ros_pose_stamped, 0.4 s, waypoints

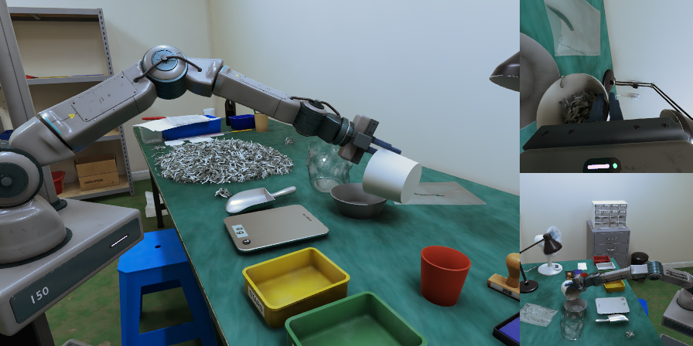R 764 449 165, 88 24 -41, 36 23 90, 9. Camera 736 -375 389, -35 88 -32, 93 35 -4
pose: {position: {x: 0.7638, y: 0.4489, z: 0.1654}, orientation: {x: 0.467, y: 0.699, z: 0.411, w: 0.354}}
gripper: {position: 0.0091}

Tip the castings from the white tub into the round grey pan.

pose: {position: {x: 0.7415, y: 0.4716, z: 0.1672}, orientation: {x: 0.338, y: 0.720, z: 0.457, w: 0.397}}
gripper: {position: 0.0001}
